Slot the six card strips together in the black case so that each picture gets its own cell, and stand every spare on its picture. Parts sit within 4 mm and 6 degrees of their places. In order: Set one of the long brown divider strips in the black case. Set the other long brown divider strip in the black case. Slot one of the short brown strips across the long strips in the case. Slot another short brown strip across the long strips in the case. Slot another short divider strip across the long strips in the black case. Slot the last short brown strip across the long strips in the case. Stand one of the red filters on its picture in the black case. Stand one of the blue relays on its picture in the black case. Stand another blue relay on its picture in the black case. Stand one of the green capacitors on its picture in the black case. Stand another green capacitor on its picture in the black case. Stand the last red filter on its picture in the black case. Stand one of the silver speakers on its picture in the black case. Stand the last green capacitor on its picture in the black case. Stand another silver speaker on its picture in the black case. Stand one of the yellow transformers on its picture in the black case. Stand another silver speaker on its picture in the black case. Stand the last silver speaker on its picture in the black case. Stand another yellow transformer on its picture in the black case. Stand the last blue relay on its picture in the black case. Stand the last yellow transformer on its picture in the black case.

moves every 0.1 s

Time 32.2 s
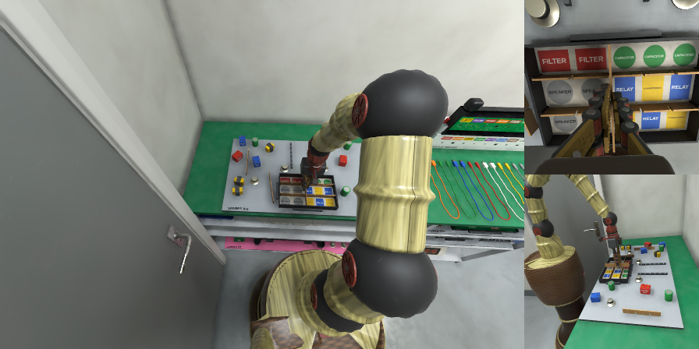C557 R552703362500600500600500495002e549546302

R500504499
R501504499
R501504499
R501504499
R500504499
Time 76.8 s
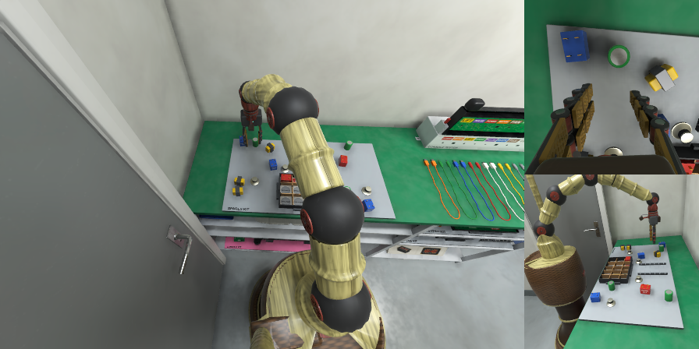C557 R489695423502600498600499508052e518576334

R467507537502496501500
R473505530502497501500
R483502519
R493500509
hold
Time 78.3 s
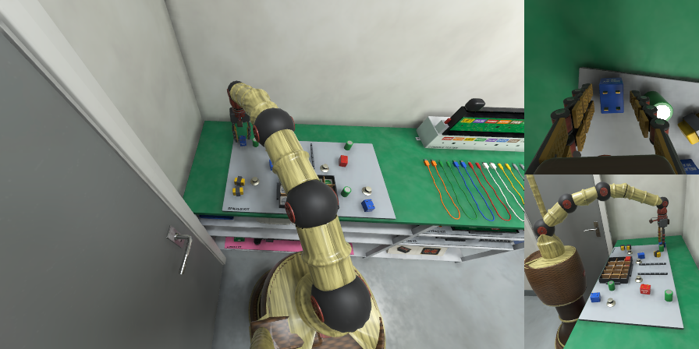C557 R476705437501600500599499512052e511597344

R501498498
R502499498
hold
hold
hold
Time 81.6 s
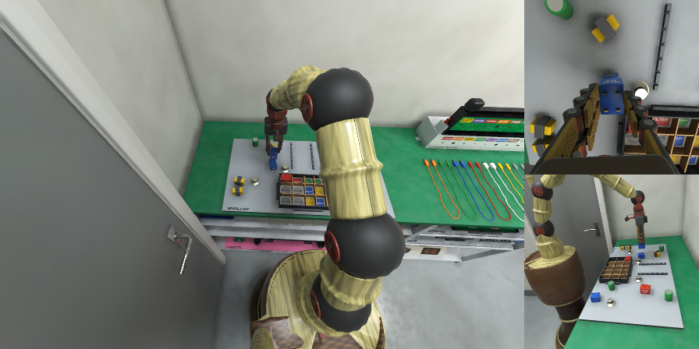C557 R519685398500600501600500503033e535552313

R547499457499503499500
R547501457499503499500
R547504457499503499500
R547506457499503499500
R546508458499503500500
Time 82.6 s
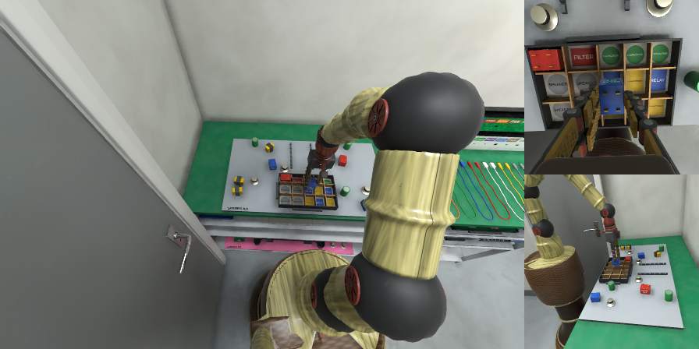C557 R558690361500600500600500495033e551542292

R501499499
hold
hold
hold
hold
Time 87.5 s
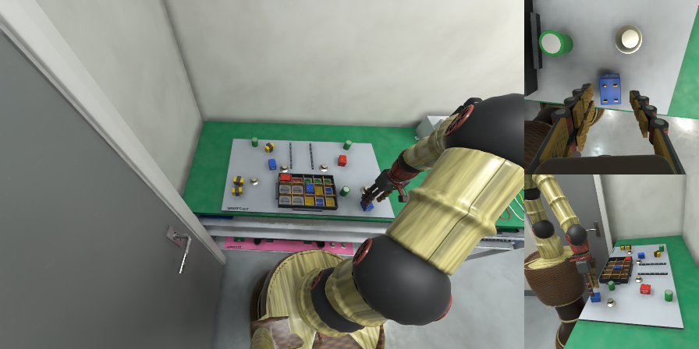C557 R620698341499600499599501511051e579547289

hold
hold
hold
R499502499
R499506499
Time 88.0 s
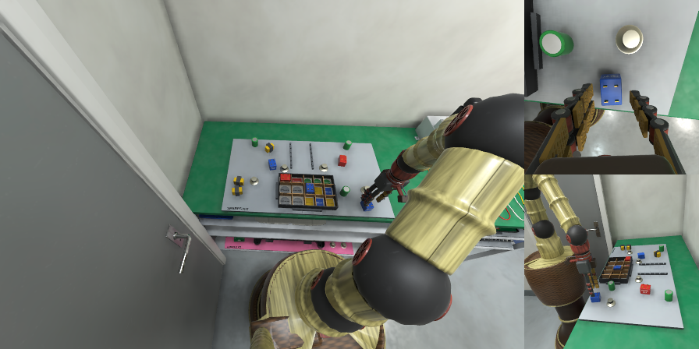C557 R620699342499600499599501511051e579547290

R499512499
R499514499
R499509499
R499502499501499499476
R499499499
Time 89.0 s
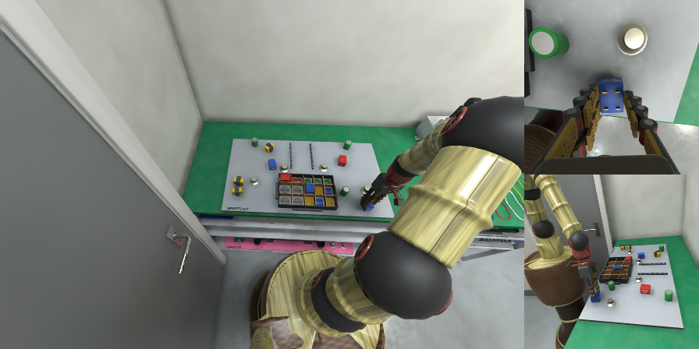C557 R620704341500600500599500512033e581550292

hold
hold
R499496499500500500493
R499492499500500500504
R499482499
R499472499
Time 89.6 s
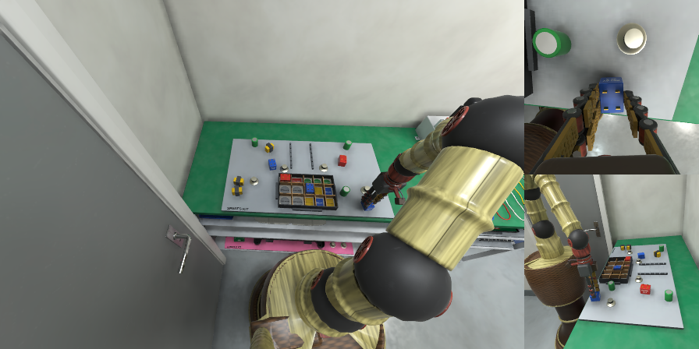C557 R620701341500600500599500512033e580548291

R498465499
R495465500
R487473505500502500500
R476483511500503500500
R461493517500505500500
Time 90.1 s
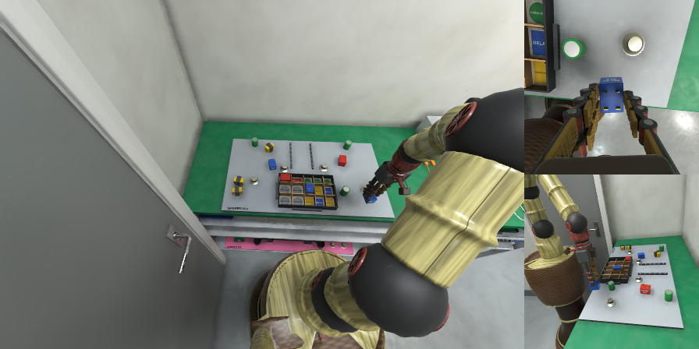C557 R615687344500600500600500509033e572541285

R450499522500506501500
R445504523500506501500
R446505523500506501500
R451505521501506501500
R459504517501505501500
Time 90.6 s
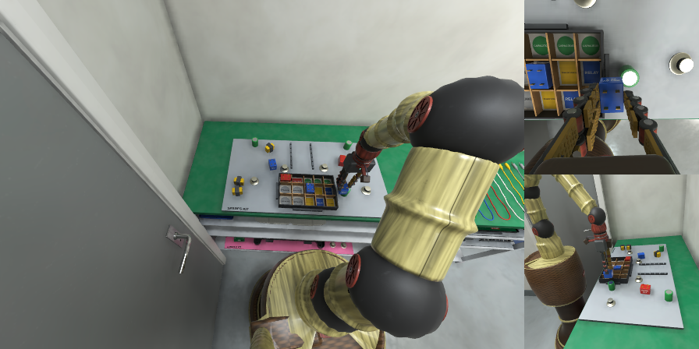C557 R588689356501600499600499498033e562542290

R474502510501504501500
R487500505
R496499502
R499499500
hold
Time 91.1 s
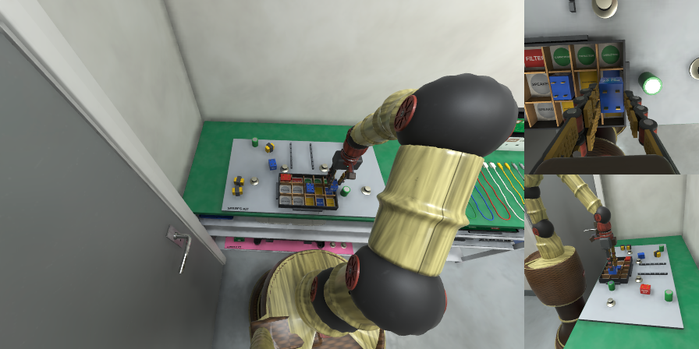C557 R581690360500600499600500495033e560542292

hold
R500502499
R500508499
R500518500
R500525500
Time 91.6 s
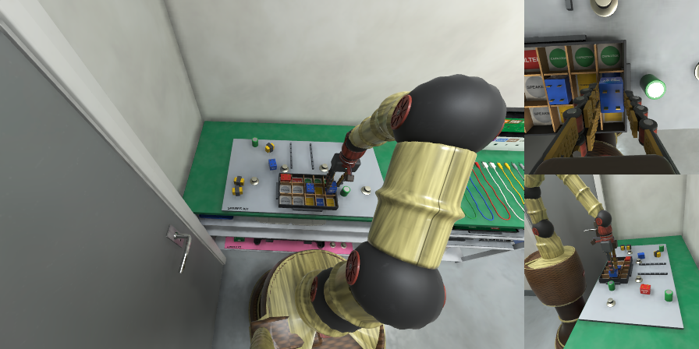C557 R581696360500600499600500495033e561544295

R500524499
R500518499
R500509499
R499502498500500500510
R499498499500500500505
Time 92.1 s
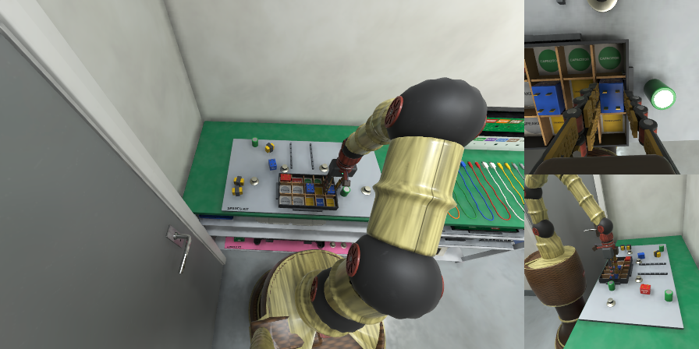C557 R581703360500600499600500495033e563549300

hold
R500499499
R500499499
hold
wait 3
R499496499
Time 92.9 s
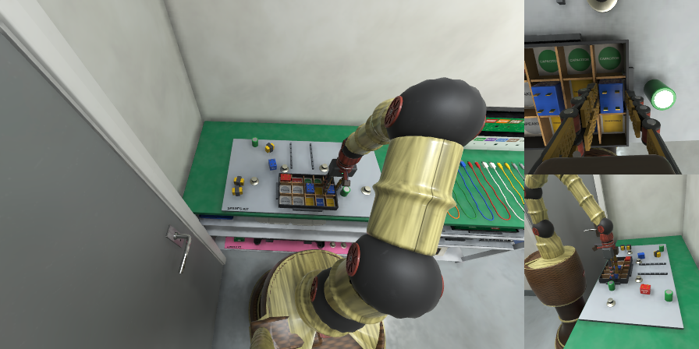C557 R581703360500600499600500495038e563549301

R500492499500500500514
R501485499
R504481498
R514485497
R525491497
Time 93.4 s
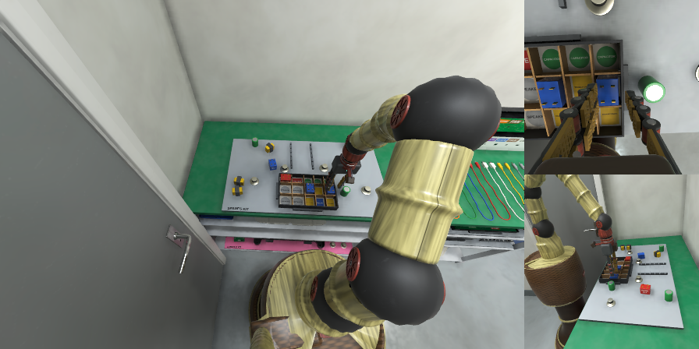C557 R584697360500600499600500495040e563546297

R535498497
R537502496
R528503496
R515501497
R505499498
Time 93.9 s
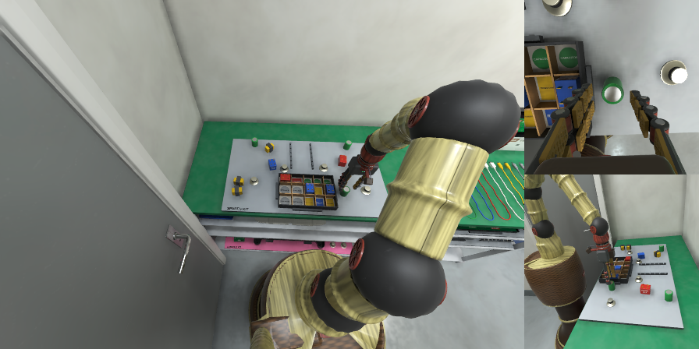C557 R598698358499600499600501495052e569548297

hold
R499498499
hold
R499499499
R499502499
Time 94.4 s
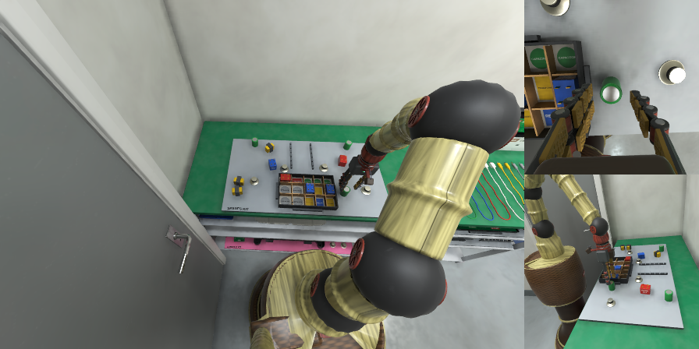C557 R599698358500600499600500495052e570548297

R499505499
R499510499
R499512499
R499508499
R499502500501500500476
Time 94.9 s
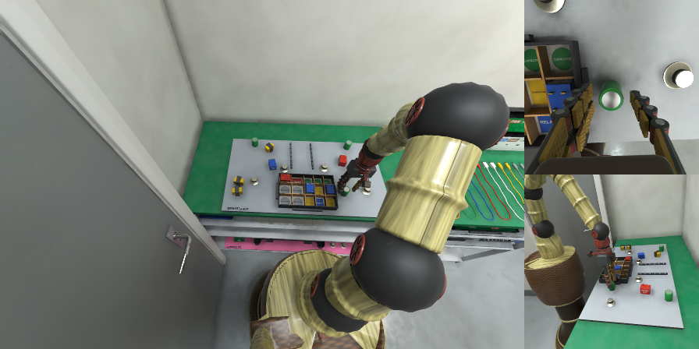C557 R599703358500600499600500495052e571550300

R499500499
R499500498
hold
hold
hold
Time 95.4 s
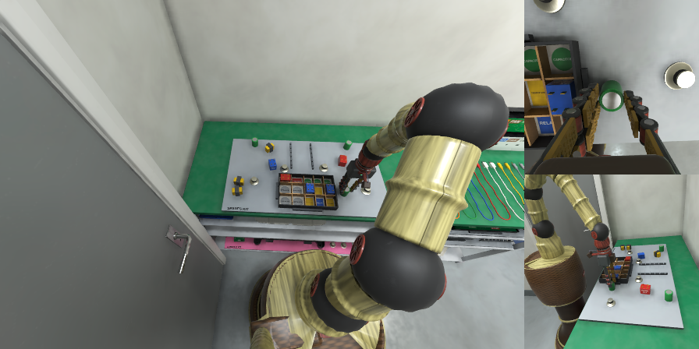C557 R599704358499600499600501495034e571551301

hold
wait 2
R499495499500500499494
R499490499
R499478499
R499469499
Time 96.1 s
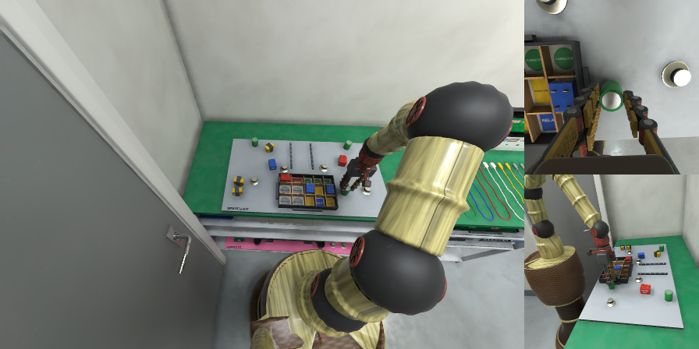C557 R599700358500600499600500495033e570548298

R498465500
R494468503
R484480512500500501500
R473493522
R466503527
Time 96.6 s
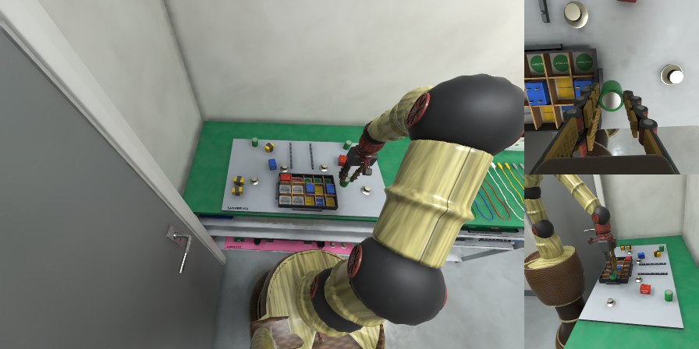C557 R593688364500600499600500495033e565544296

R465504528
R474502520
R486500510
R495498502
hold
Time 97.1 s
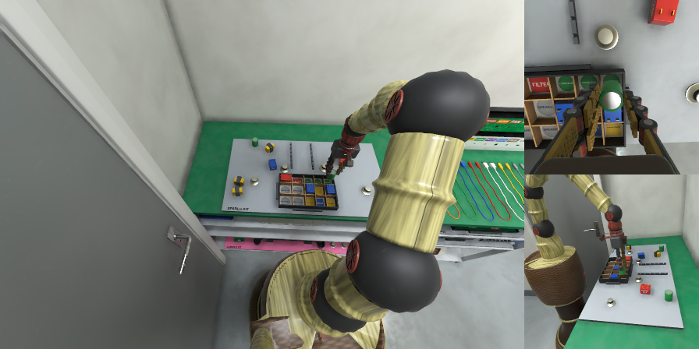C557 R582690373500600499600500495033e561546300

hold
hold
R499503500
R500508499
R500518499
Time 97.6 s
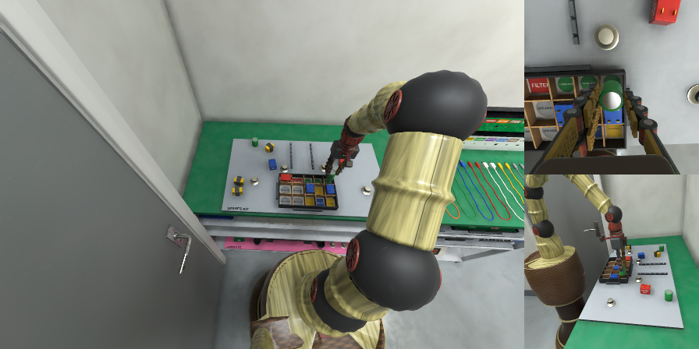C557 R582692373500600499600500495033e562547302

R500524499501500500500
R500524499
R500518499
R500509498
R499502498501499500510
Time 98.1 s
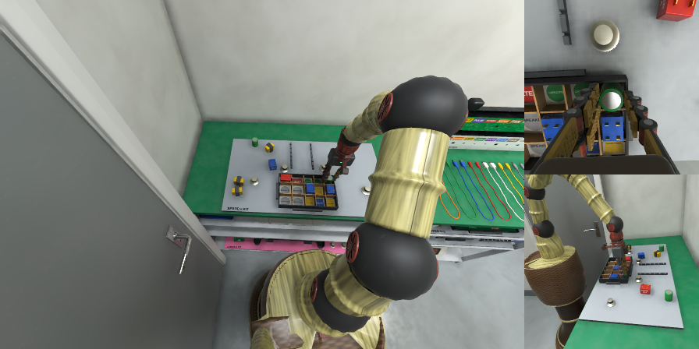C557 R582703373499600500600501495033e563552307

R499498499500500500506
R499499499500500500500
hold
hold
hold
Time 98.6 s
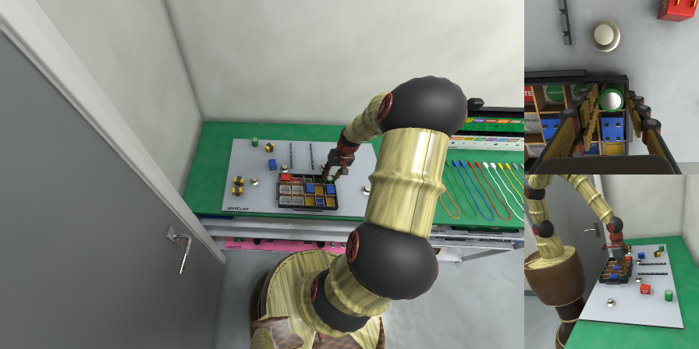C557 R582703373499600500600501495039e563552307

hold
hold
R500495499
R500490499500500500512
R501482501
R504476506
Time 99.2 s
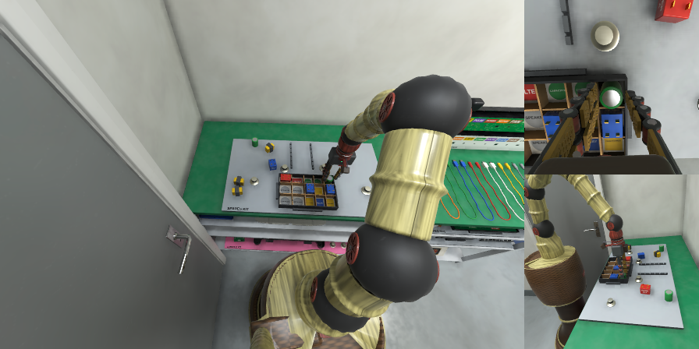C557 R582699373499600500600501495040e563551305

R513477520
R522483533
R529492545
R534497552
R536500554
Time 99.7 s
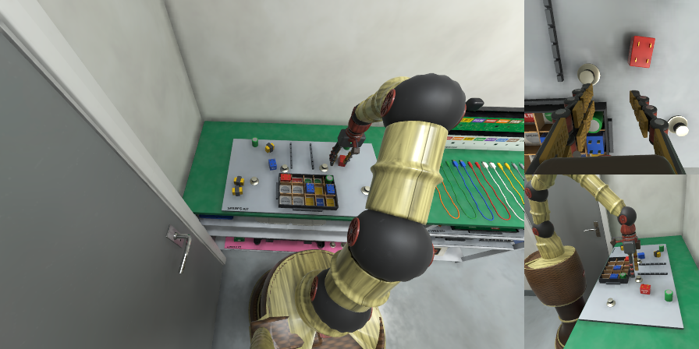C557 R594693392499600500600501495051e569556315

R536501554
R535504554501500499500
R534507553
R531508548
R526507540
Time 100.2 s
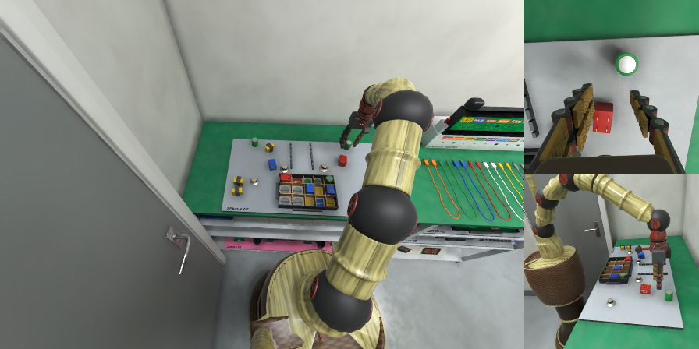C557 R613697420499600499600501495051e580578333

R517504526
R508501513
hold
R499497499501500499500
hold
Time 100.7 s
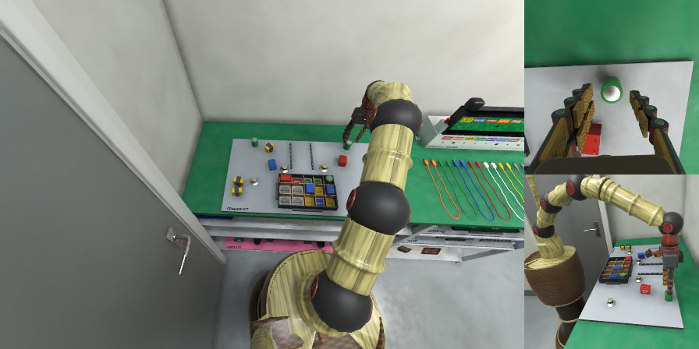C557 R618699428500600500600500495051e582585338

hold
R500502500
R500505500
R499510499
R499513498
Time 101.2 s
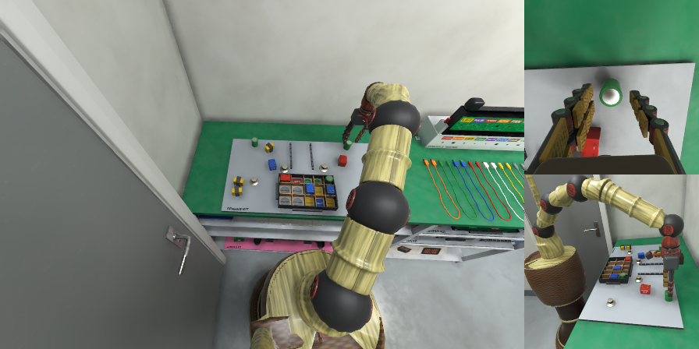C557 R618701428500600500600500495051e582587338

R499509498
R499502499500500499477
R499498499
R499499498
R499500498
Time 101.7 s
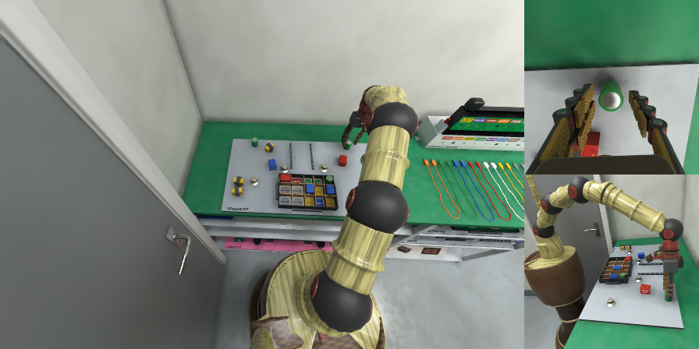C557 R618705428501600499600499495046e582589339

hold
R499498499
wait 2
R499497498500500500493
R499497498500500500504
hold
R499498499
hold
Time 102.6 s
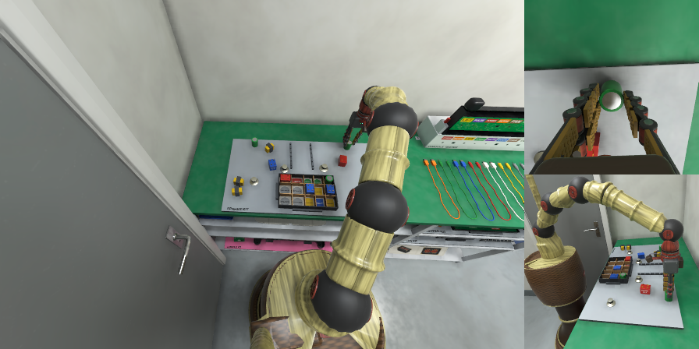C557 R618705428500600499600500495033e582589339

R499496499
R499491499
R499481498
R499472498
R499464498
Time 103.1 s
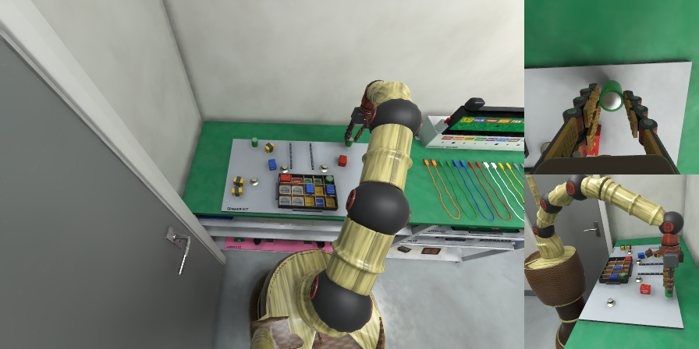C557 R618697428500600500600499495033e582585337

R497462496
R490467490
R481477482
R469487472
R461493464
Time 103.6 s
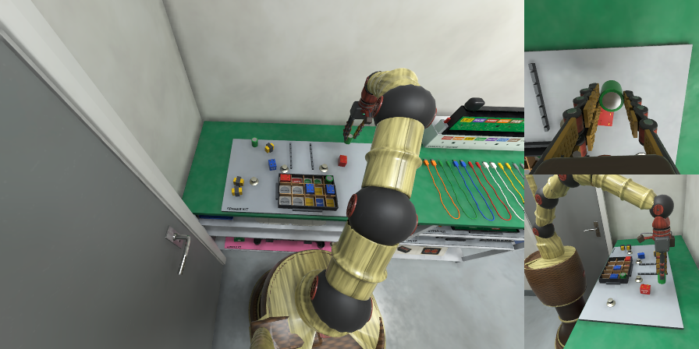C557 R608685419501600500600499495033e576571330

R456497458
R455498457
R455500458
R455500458
R455502458
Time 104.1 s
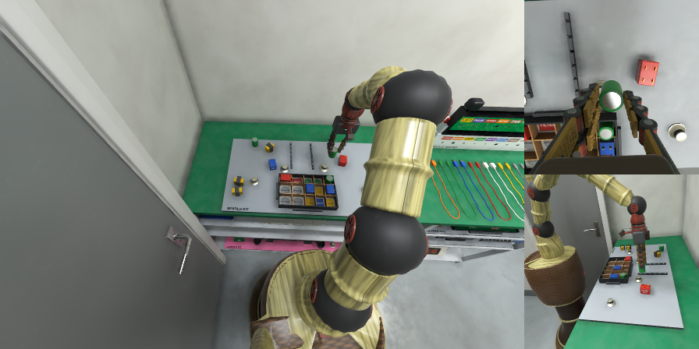C557 R585685398501600500600499495033e564555315

R455503458
R454506458
R455507459
R461507463
R469506470
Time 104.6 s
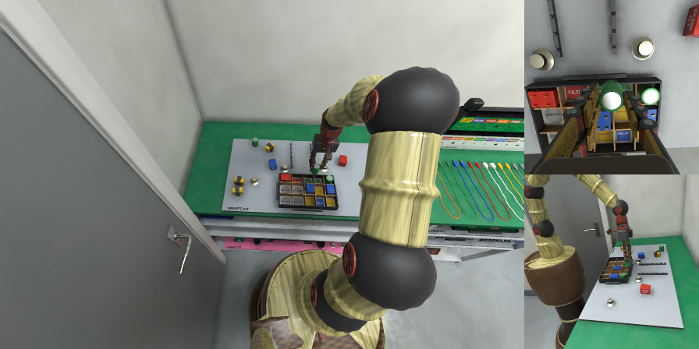C557 R563689378501600500600499495033e554546303

R480504481
R490501491
R497499497
hold
hold
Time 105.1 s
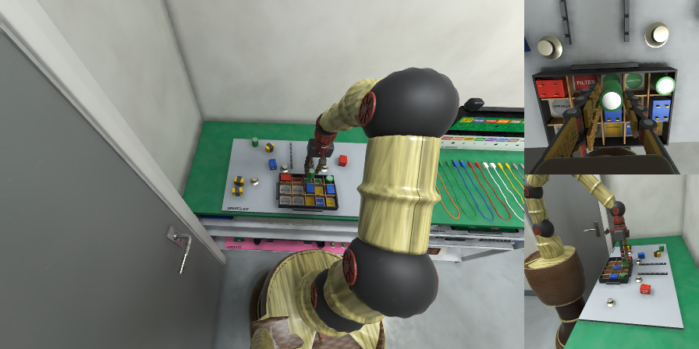C557 R559690374501600499600499495033e551545300

hold
hold
hold
R501498499
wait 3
R500503499
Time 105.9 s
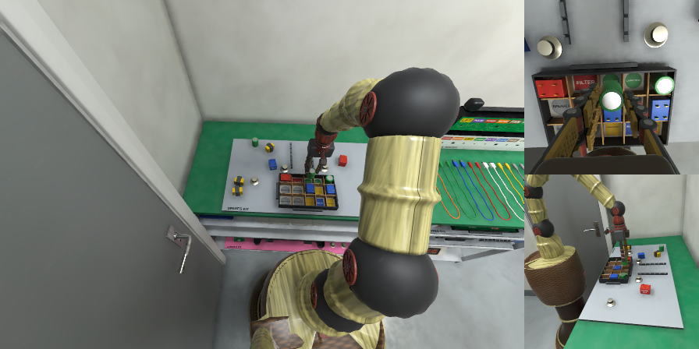C557 R559690374501600499600499495033e551545300

R500509499
R500518499501500501500
R500525499
R501524498
R501518499
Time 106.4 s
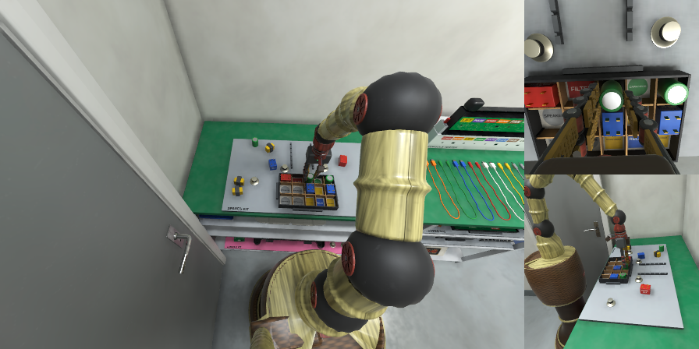C557 R559701374500600500600500495033e552550306

R500509499
R500502499500500500510
R500498499500500500505
hold
hold
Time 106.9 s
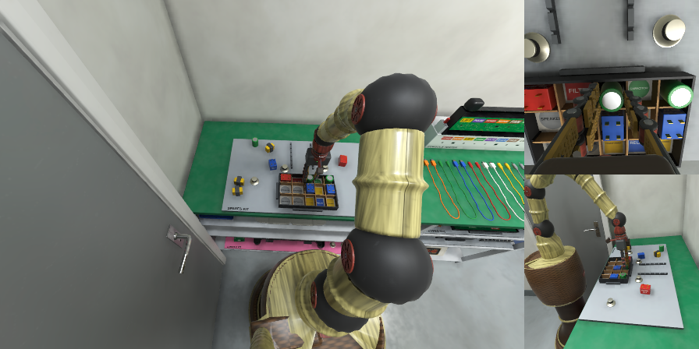C557 R559703374500600500600500495034e553551308

hold
hold
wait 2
R500496499
R500493500501500500513
R501485500
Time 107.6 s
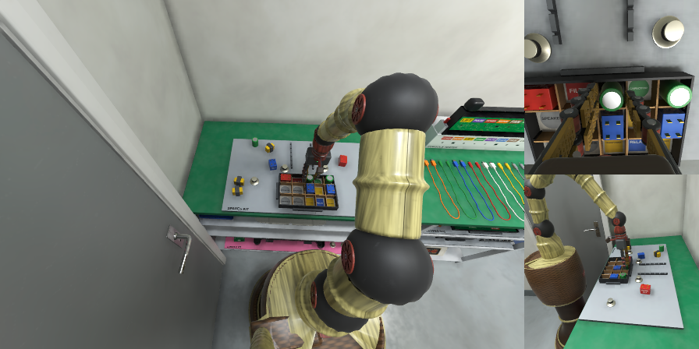C557 R559702374500600500600500495038e552551307

R505478501
R514477507500501500500
R524482514499503500500
R537489522499504500500
R546496527500504500500
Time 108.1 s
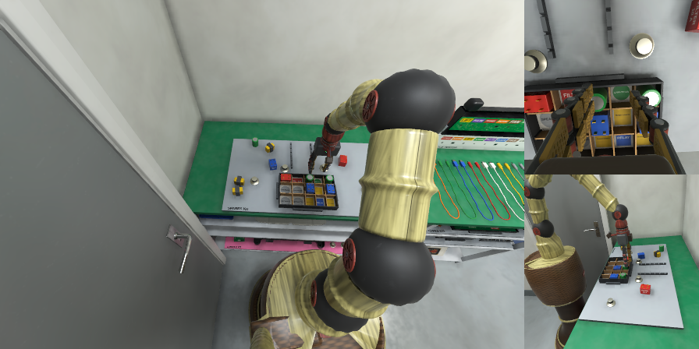C557 R569693381500600500600500492052e557549306

R550501529500505499500
R551503530500505499500
R551506530500505499500
R549507530500505499500
R543507526501504499500
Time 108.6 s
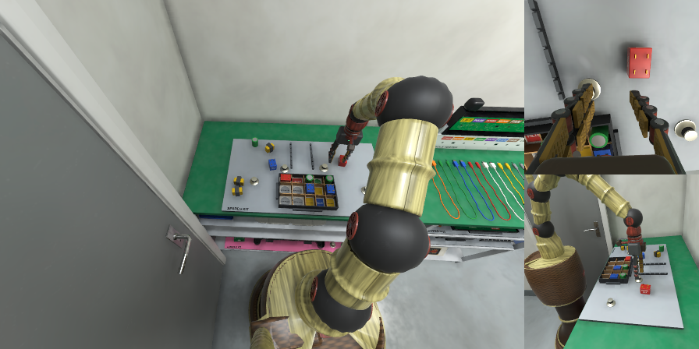C557 R595696396499600499598500483051e570560318

R534505521501503499500
R521503512501502499500
R510500505
hold
R499498499
